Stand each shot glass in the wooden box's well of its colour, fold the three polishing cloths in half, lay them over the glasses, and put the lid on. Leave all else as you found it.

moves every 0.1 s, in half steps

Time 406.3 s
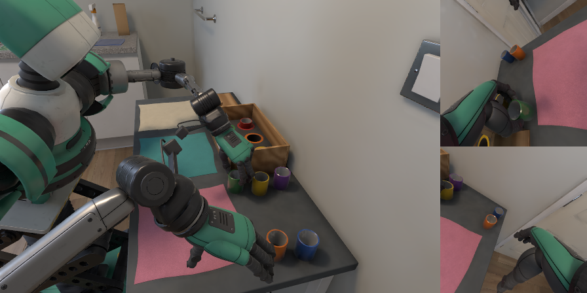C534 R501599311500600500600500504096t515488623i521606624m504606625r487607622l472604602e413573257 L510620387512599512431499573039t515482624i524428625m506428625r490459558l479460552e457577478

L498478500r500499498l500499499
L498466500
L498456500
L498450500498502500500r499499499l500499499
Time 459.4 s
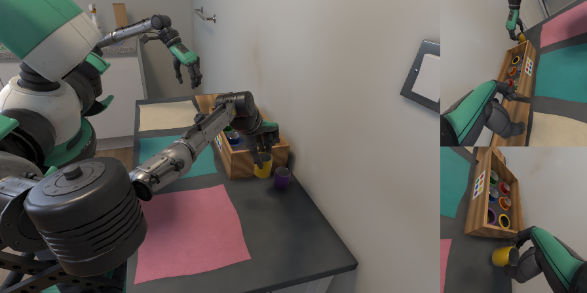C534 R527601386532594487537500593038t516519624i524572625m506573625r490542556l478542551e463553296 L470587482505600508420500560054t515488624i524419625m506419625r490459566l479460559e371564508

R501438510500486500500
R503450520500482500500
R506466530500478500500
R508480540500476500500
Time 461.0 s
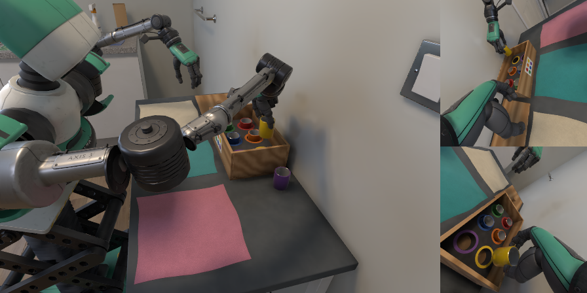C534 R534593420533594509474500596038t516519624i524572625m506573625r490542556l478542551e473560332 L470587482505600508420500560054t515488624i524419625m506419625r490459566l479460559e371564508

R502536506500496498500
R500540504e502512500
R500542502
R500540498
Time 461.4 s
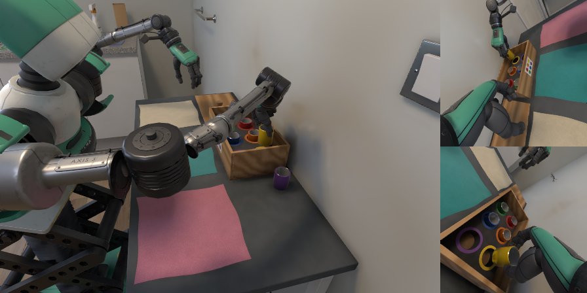C534 R534601421533594509472500596038t516519624i524572625m506573625r490542556l478542551e473564332 L470587482505600508420500560054t515488624i524419625m506419625r490459566l479460559e371564508

R500534498
R498524498t500517496r500501499
R498512500
hold
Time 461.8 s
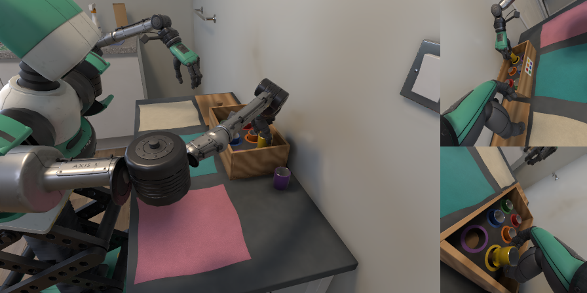C534 R534607421533594509472500596038t515519624i524572625m506573625r490543556l478542551e473567331 L470587482505600508420500560054t515488624i524419625m506419625r490459566l479460559e371564508

R500500500
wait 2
R498500500
R498502498
R500508498
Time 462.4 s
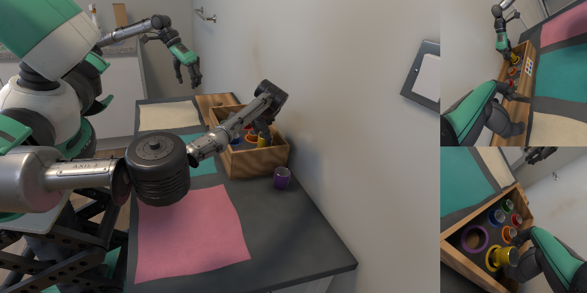C534 R534608421533594509472500596038t515519624i524572625m506573625r490543556l478542551e473567331 L470587482505600508420500560054t515488624i524419625m506419625r490459566l479460559e371564508

R500512498
R500516498
R500516498
R500518500
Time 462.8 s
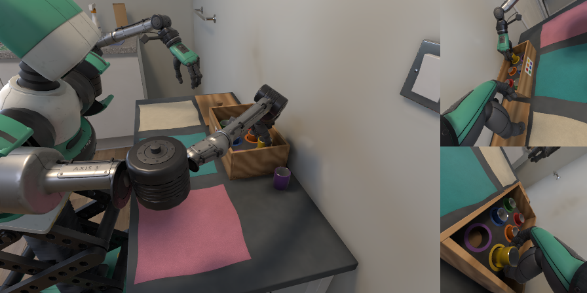C534 R534611420533594509472500596038t515519624i524572625m506573625r490543556l478542551e473569331 L470587482505600508420500560054t515488624i524419625m506419625r490459566l479460559e371564508

R498518500
R498518500
R500518500
R500516500
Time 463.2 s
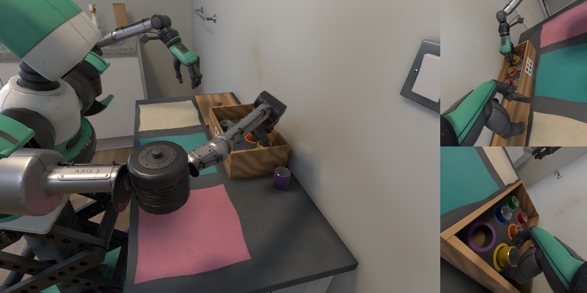C534 R534615420533594509472500596038t515519624i524572625m506573625r490543556l478542551e473571330 L470587482505600508420500560054t515488624i524419625m506419625r490459566l479460559e371564508

R500514500
R498510498
R498506500
hold
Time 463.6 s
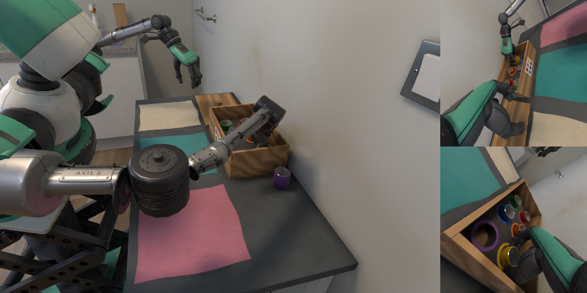C534 R534618420533594509472500596038t515519624i524572625m506573625r490543556l478542551e473572330 L470587482505600508420500560054t515488624i524419625m506419625r490459566l479460559e371564508

hold
R500498500
hold
Rt501514498i499493499m500493498
Rt500505500i500498500m500498500
Rt500499500i500501500m500501500
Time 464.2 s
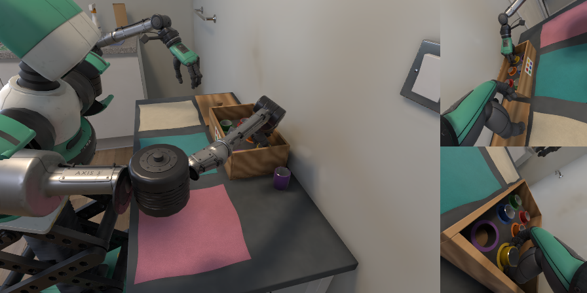C534 R534618420533594509472500596039t515518624i524572625m506573625r490543556l478542551e473572330 L470587482505600508420500560054t515488624i524419625m506419625r490459566l479460559e371564508

Rt500499500i500501500
Rt500498500i500502500m500502500
Rt500498500i500502500m500502500
Rt500495500i500507500m500506500r500499501l500499501
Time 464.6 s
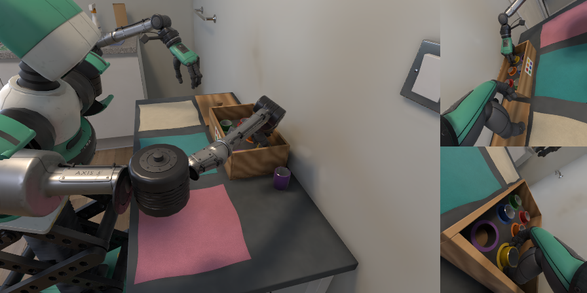C534 R534618420533594509472500596043t515516624i524574626m506575626r490543556l478542551e473572330 L470587482505600508420500560054t515488624i524419625m506419625r490459566l479460559e371564508

Ri500507500m500506500r500499502
Rt500497500r500498506l500499504
Rr500499505l501499504
Rl501499506
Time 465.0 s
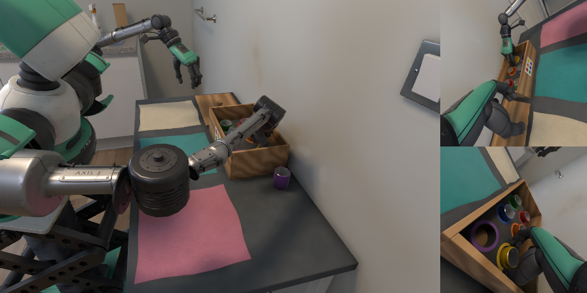C534 R534617420533594509472500596054t515512624i524581626m506581626r490541561l478540554e473572330 L470587482505600508420500560054t515488624i524419625m506419625r490459566l479460559e371564508

Rr500500502
Rr500500502l500499504
Rr500500502l500500502
Rr500500502
Ri500501500m500501500r500500502l501500501
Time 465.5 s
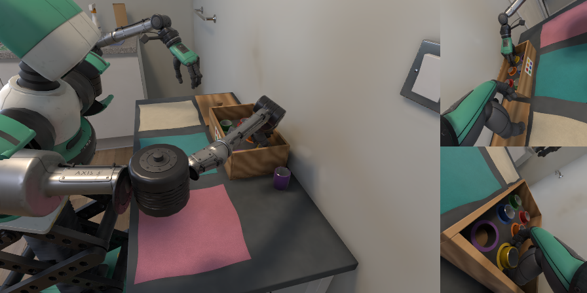C534 R534617420533594509472500596054t515512624i524581625m506581626r490541564l478539559e473572330 L470587482505600508420500560054t515488624i524419625m506419625r490459566l479460559e371564508

R500494500r500500502
R500486500i500501500
R500472500e500480500
R498462500
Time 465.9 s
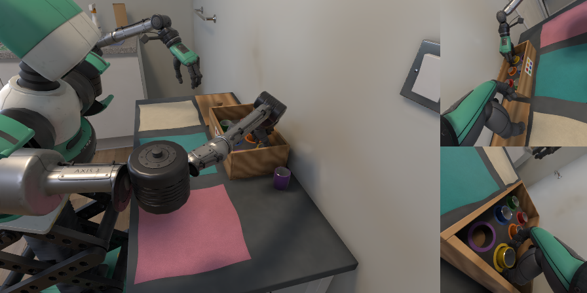C534 R534614420533594510472500596055t515512624i524582625m506582626r490541566l479539560e473571331 L470587482505600508420500560054t515488624i524419625m506419625r490459566l479460559e371564508

R498454498
R494452498
R492442498
R488436497500502502500
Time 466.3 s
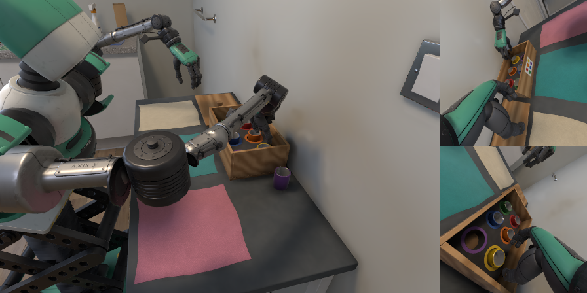C534 R533604420533594509472500596055t515512624i524582625m506582626r490541566l479539560e473566330 L470587482505600508420500560054t515488624i524419625m506419625r490459566l479460559e371564508

R490440493500506502500
R493452488500512502500e497468484
R501470482502518504500e497476478
R505486478502524504500e497482474
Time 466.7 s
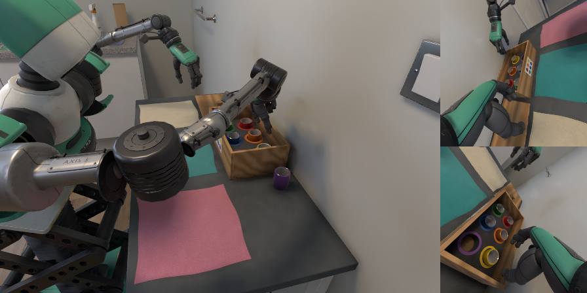C534 R532594417532595507482499598055t515512624i524582625m506582626r490541566l479539560e473560327 L469587482505600508420500560054t515488624i524419625m506419625r490459566l479460559e371564508

R507500476502528506500
R509498474502528504500
R507502474502528504500
R507500474502530504500
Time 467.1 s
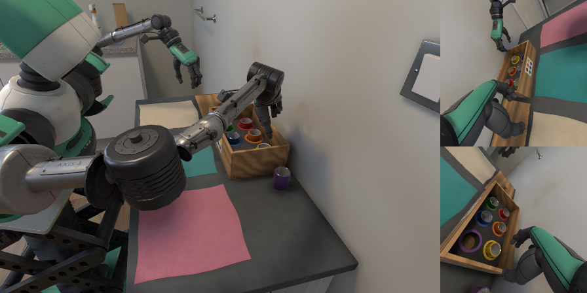C534 R534595412530596501503498600055t515512624i524582625m506582626r490541566l479539560e472558321 L470587482505600508420500560054t515488624i524419625m506419625r490459566l479460559e371564508

R509500474502530506500
R509500474502528506500
R507502476502528506500
R507502474500530504500e493478484
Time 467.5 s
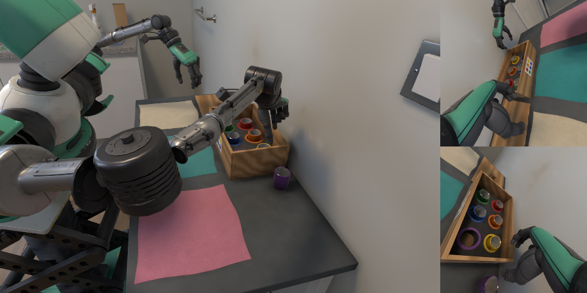C534 R535595406525597497524497597055t515512624i524582625m506582626r490541566l479539560e471556317 L470587482505600508420500560054t515488624i524419625m506419625r490459566l479460559e371564508

R509500474500530504500e491476485
R509500474502528506500
R509500474502528506500
R507504474502530506500
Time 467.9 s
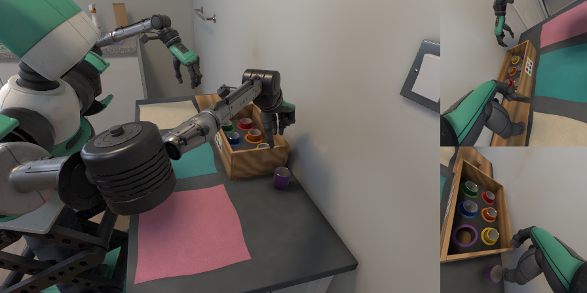C534 R537595401520598492544498590055t515512624i524582625m506582626r490541566l479539560e470552314 L469587482505600508420500560054t515488624i524419625m506419625r490459566l479460559e371564508

R509500474502530504500
R509500474500528504500
R509500474500528504500
R507502474502528504500
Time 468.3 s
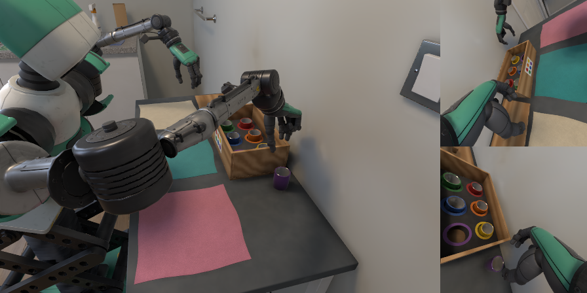C534 R539596396516598490560499580055t515512624i524582625m506582626r490541566l479539560e469550312 L470587482505600508420500560054t515488624i524419625m506419625r490459566l479460559e371564508

R509506476502526504500e496486498
R509510480500522504500
R509516488500516504500
R508522494500510502500
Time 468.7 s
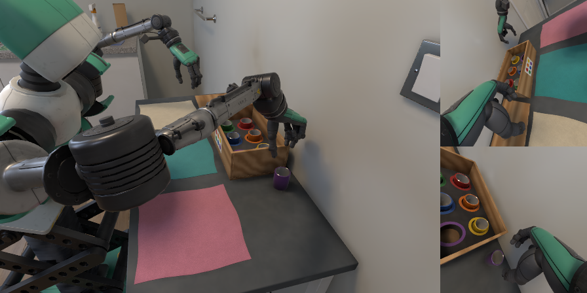C534 R541599392510599488573500568055t515512624i524582625m506582626r490541566l479539560e468548312 L470587482505600508420500560054t515488624i524419625m506419625r490459566l479460559e371564508

R508532496500506500500
R510538499
R510540501
R510538503
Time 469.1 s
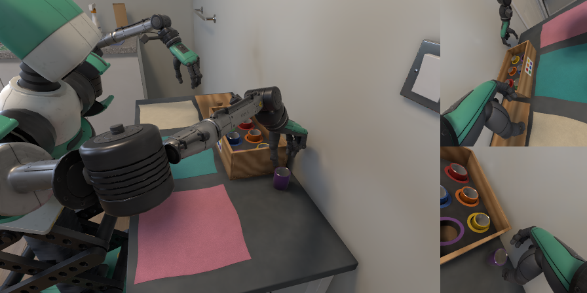C534 R543607392510599488574500567055t515512624i524582625m506582626r490541566l479539560e469551313 L470587482505600508420500560054t515488624i524419625m506419625r490459566l479460559e371564508

R508528502
R506518502
R502508500
hold
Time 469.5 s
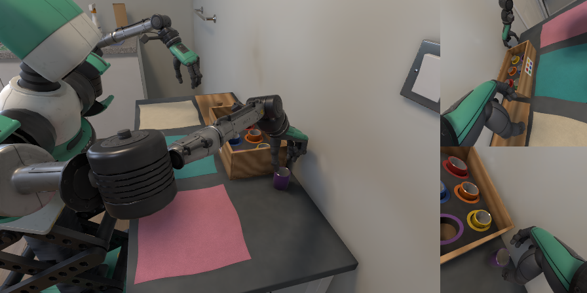C534 R544610392510599488574500567055t515512624i524582625m506582626r490541566l479539560e470554314 L470587482505600508420500560054t515488624i524419625m506419625r490459566l479460559e371564508

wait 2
R498502502
R498506502
R498514502
R500520502e502504504
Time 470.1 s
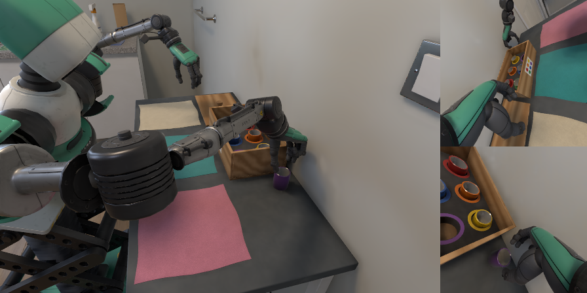C534 R544611392511599488574500567055t515512624i524582625m506582626r490541566l479539560e470554314 L470587482505600508420500560054t515488624i524419625m506419625r490459566l479460559e371564508

R500528502e504504508
R500530502
R498530500
R498526500
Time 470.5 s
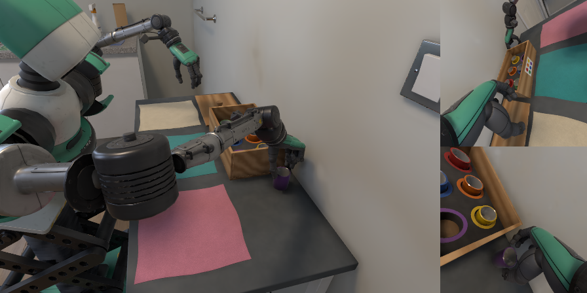C534 R544617392510599488574500567055t515512624i524582625m506582626r490541566l479539560e471556315 L470587482506600508420500560054t515488624i524419625m506419625r490459566l479460559e371564508

R500516500
R500510500
hold
hold
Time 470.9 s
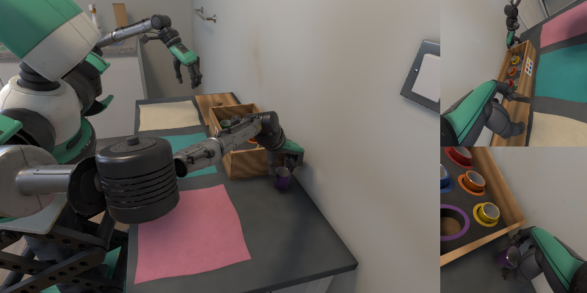C534 R544620393510599488574500567055t515512624i524582625m506582626r490541566l479539560e471557315 L470587482505600508420500560054t515488624i524419625m506419625r490459566l479460559e371564508

hold
Rt500505500i500495500m500495500
hold
Rt500505500i500495500m500495500
Rt500504500i500495500m500494500
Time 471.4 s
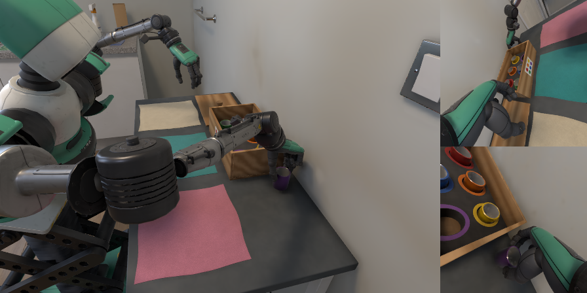C534 R544620393511599488574500567046t515516624i524577626m506577626r490541566l479539560e471557315 L470587482505600508420500560054t515488624i524419625m506419625r490459566l479460559e371564508

Rt500504500i500495500m500495500
Rt500504500i500494500m500494500
Rt500499500i500494500m500500499
Rt500504499i499498499m500497499
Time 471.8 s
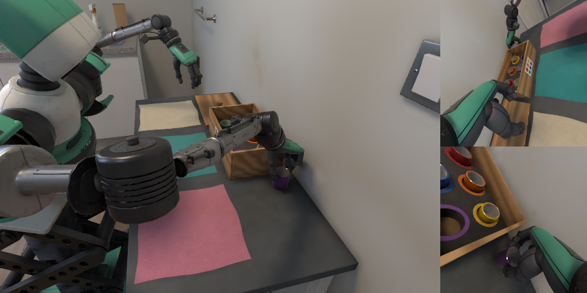C534 R544620393511599488574500567041t515517625i524572626m506574626r490541566l479539560e471557315 L470587482505600508420500560054t515488624i524419625m506419625r490459566l479460559e371564508

Rt501512498i499497499m500495498r500500498l500500498
Rt501515498i499497499m500494499r500500497
Rt501515498i499494499m500493498l501500497
Ri499493499r500500497
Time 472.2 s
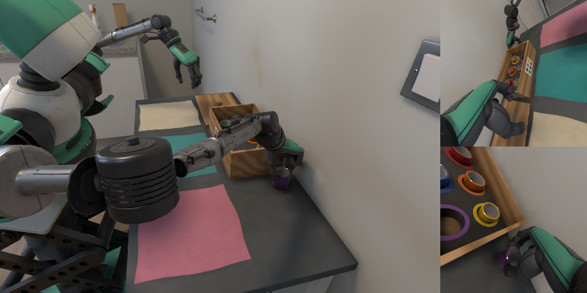C534 R544620393511599488574500567039t515519624i524573625m506574625r490541563l479539557e471557315 L470587482505600508420500560054t515488624i524419625m506419625r490459566l479460559e371564508

Rm500492498r500500497l501501497
hold
Rr500500497l500500498
R500496500l500500498
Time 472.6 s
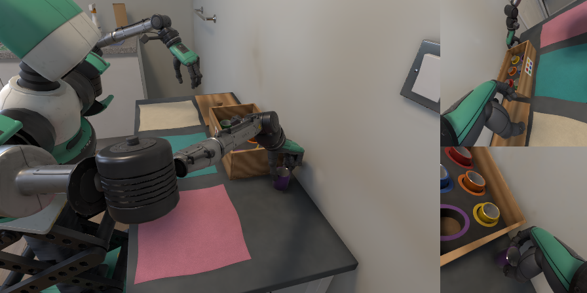C534 R544620393510599488574500567039t515519624i524572625m506573625r490541560l479540555e471557315 L470587482505600508420500560054t515488624i524419625m506419625r490459566l479460559e371564508

R500490500
R500478500t500514497r500501497l500501498
R498464498
R498454498
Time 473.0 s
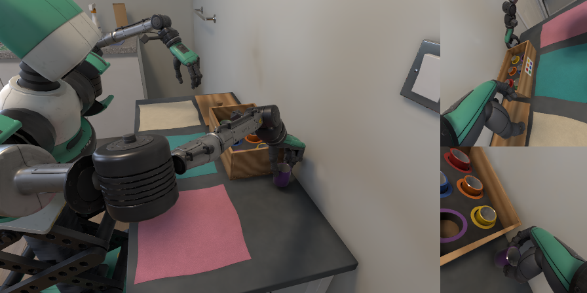C534 R544615392511599488574500567039t515519624i524572625m506573625r490541557l479541552e471556314 L470587482505600508420500560054t515488624i524419625m506419625r490459566l479460559e371564508

R496448500500496500500t501516497m500492498r500501499l500501499
R492440500500492502500t501517497i499492499l500501499e492476494
R490430497500490502500i499492498m500491497r499501499e489472489
R488424497500488500500r499501499e491476489
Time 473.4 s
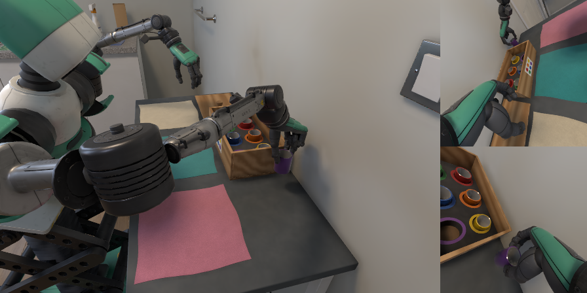C534 R542602392511599489570501571039t515519624i524572625m506573625r490542556l478542551e469551313 L470587482505600508420500560054t515488624i524419625m506419625r490459566l479460559e371564508

R484428499500486500500e492480492
R482440505500482500500e492482494
R479452513500480500500
R475468519500478500500
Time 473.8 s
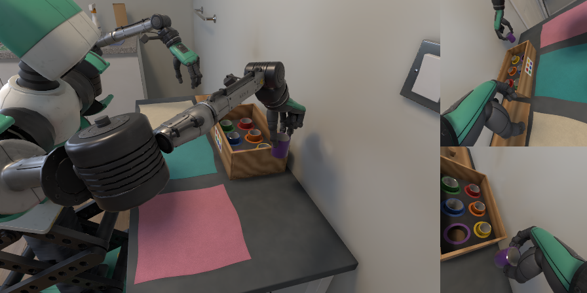C534 R538590394512599490560500580039t515519624i524572625m506573625r490543556l478542551e468547311 L470587482505600508420500560054t515488624i524419625m506419625r490459566l479460559e371564508

R471482526500474500500
R468490530500472500500
R466496532502470500500
R464498532502470500500
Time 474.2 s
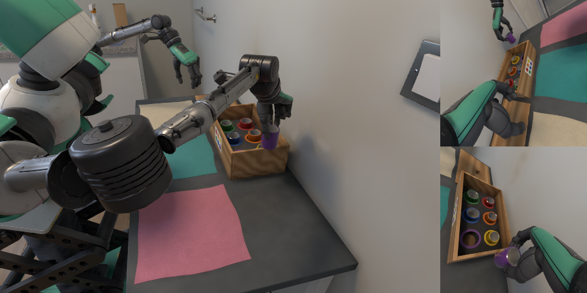C534 R532589400514599494542500591039t515519624i524572625m506573625r490543556l478542551e468549312 L470587482505600508420500560054t515488624i524419625m506419625r490459566l479460559e371564508

R464500532500470502500
R466498534500470500500
R466498534500470500500
R466498532500470500500e505504516
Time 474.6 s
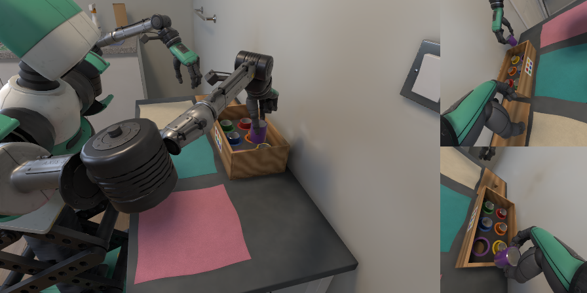C534 R525589406515599496524500597039t515519624i524572625m506573625r490543556l478542551e470551314 L470587482505600508420500560054t515488624i524419625m506419625r490459566l479460559e371564508

R466498532500470500500
R468502530500472500500
R470504530502474500500
R475510523500480502500
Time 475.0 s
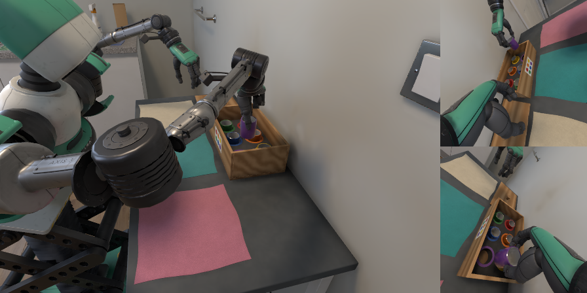C534 R518589414516599500502500600039t515519624i524572625m506573625r490543556l478542551e471553318 L470587482505600508420500560054t515488624i524419625m506419625r490459566l479460559e371564508

R481518515500486502500
R487524511500490500500
R494532508500494500500
R496536504500496500500
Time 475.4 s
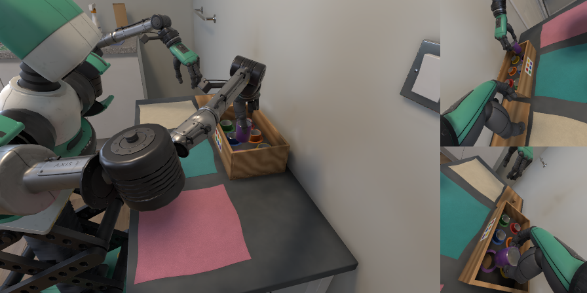C534 R516595416515599501495500600039t515519624i524572625m506573625r490543556l478542551e472556319 L470587482505600508420500560054t515488624i524419625m506419625r490459566l479460559e371564508

R498540500
R500542498e500512494
R500542500
R498536500
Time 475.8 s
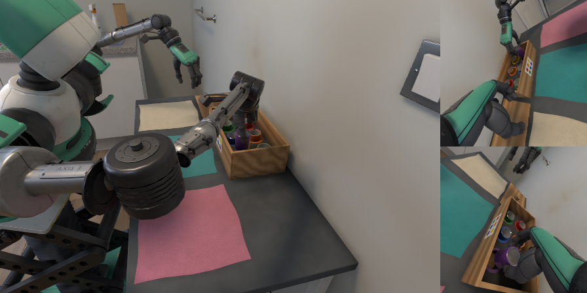C534 R516603416515599501495500600039t515519624i524572625m506573625r490543556l478542551e472560319 L470587482506600508420500560054t515488624i524419625m506419625r490459566l479460559e371564508

R498526500
R500514500
hold
hold
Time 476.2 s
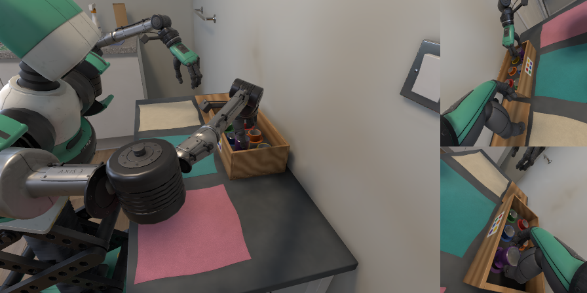C534 R516607416515599501495500600039t515519624i524572625m506573625r490543556l478542551e472562318 L470587482505600508420500560054t515488624i524419625m506419625r490459566l479460559e371564508

hold
R498500500
R498502500
R498508498
R498512498
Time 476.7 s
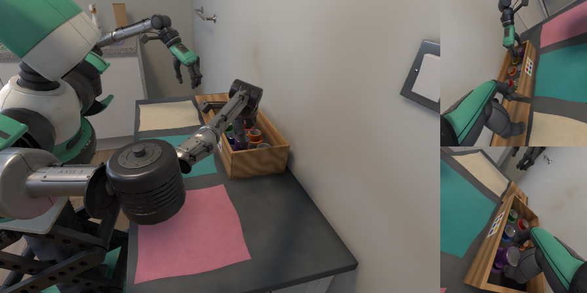C534 R515608416515599501495500600039t515519624i524572625m506573625r490543556l478542551e472562318 L470587482505600508420500560054t515488624i524419625m506419625r490459566l479460559e371564508

R500516498
R500518500t500517497i500493499
R500520500
R498520500
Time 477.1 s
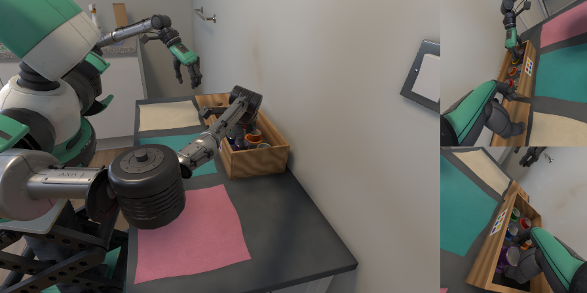C534 R515612416515599501495500600039t515519624i524572625m506573625r490543556l478542551e472564318 L470587482505600508420500560054t515488624i524419625m506419625r490459566l479460559e371564508

R498518500
R500518500
R500518500
R500516500
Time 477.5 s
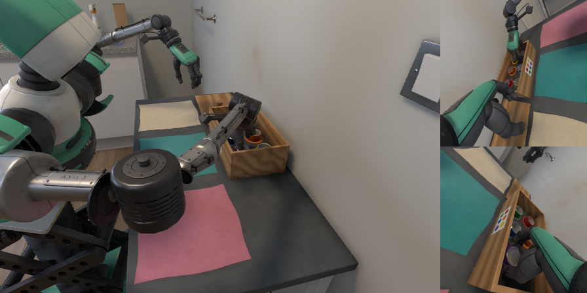C534 R515616416515599501495500600039t515519624i525572625m506573625r490543556l478542551e473566318 L470587482505600508420500560054t515488624i524419625m506419625r490459566l479460559e371564508

R498510500
R500506500
hold
hold
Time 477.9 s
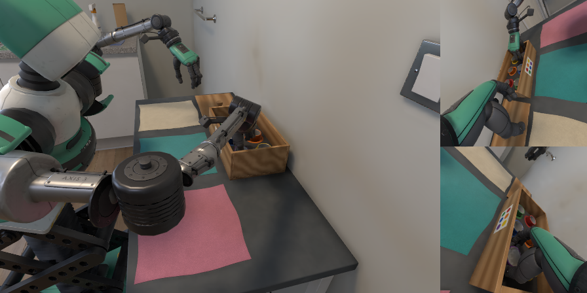C534 R515618416515599501495500600039t515519624i525572625m506573625r490543556l478542551e473567318 L470587482505600508420500560054t515488624i524419625m506419625r490459566l479460559e371564508

hold
Rt500509499i499497499m500496499
Rt501500500i500499500m500499500
Rt500499500i500501500m500501500
Rt500499500i500502500m500502500
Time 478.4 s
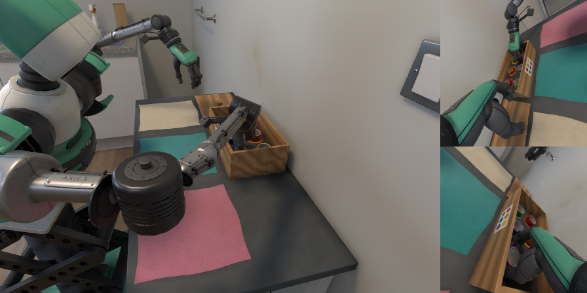C534 R515618416515599501495500600042t515516624i525573625m506574625r490543556l478542551e473567318 L470587482505600508420500560054t515488624i524419625m506419625r490459566l479460559e371564508

Rt500499500i500503500m500502500
Rt500498500i500503500m500503500
Rt500495500i500507500m500506500r500500503l500499501
Rt500496500i499506500r500499504l501497503
